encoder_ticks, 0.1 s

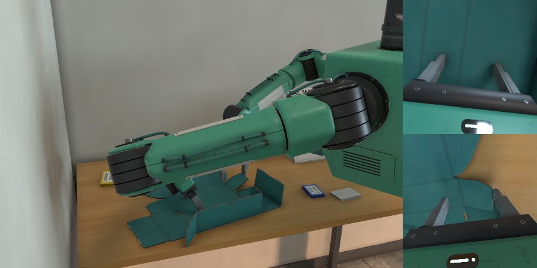R joints 86 22 -110 100 81 -67 100, 526 -38 48, 2 3 -100, -33 -94 -4, 83. L joints 70 45 -96 96 99 -59 -67, 534 156 18, -16 -43 -89, -94 35 0, 90. Torso joints 665. Base. Camera -217 959 649, 63 -70 -34, -75 -66 0
3025,2296,791,3190,2969,1283,3191,83,2844,2562,960,3143,3180,1377,1282,90,665,0,0,2048

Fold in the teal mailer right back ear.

2999,2319,778,3197,2933,1314,3187,80,2831,2555,953,3135,3170,1388,1274,90,663,0,0,2048
